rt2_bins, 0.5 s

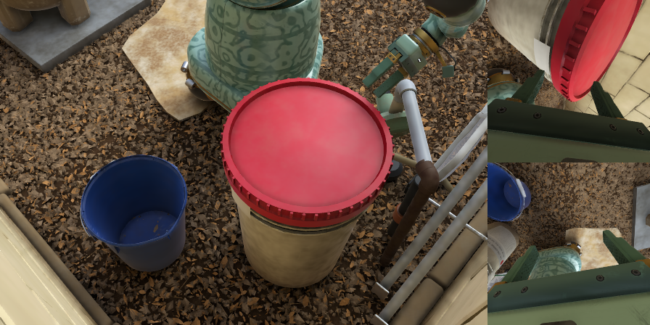R 477 -220 699, 1 -1 -100, 0 -100 1, 110. L 121 484 535, 75 -25 -61, 61 -9 79, 80. Camera 856 811 1326, -39 -41 -82, -70 71 -2

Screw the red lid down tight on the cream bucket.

0 128 128 128 128 128 128 0 127 130 138 98 177 167 70
